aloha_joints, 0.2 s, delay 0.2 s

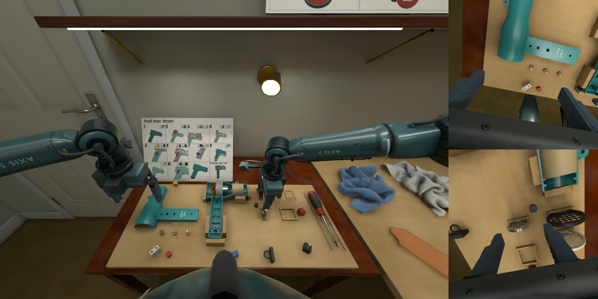R joints 99 35 -117 107 -89 67 -20, 428 -141 835, 1 0 -100, 100 0 1, 59. L joints 92 65 -93 124 -90 88 -120, 371 249 915, 1 -2 -100, 0 -100 2, 110. Torso joints 349. Base. Head 0 38. Camera 116 0 1290, 79 0 -61, 0 -100 0
[1.611, 1.131, -1.622, 2.171, -1.565, 1.531, -2.099, 1.00, 1.736, 0.618, -2.045, 1.865, -1.551, 1.165, -0.357, 0.54, 0.349, 0.000, 0.000, 0.000, 0.001, 0.662]

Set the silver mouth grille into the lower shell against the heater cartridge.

[1.611, 1.130, -1.622, 2.172, -1.565, 1.532, -2.097, 1.00, 1.705, 0.661, -2.077, 1.902, -1.608, 1.135, -0.346, 0.54, 0.349, 0.000, 0.000, 0.000, 0.002, 0.662]
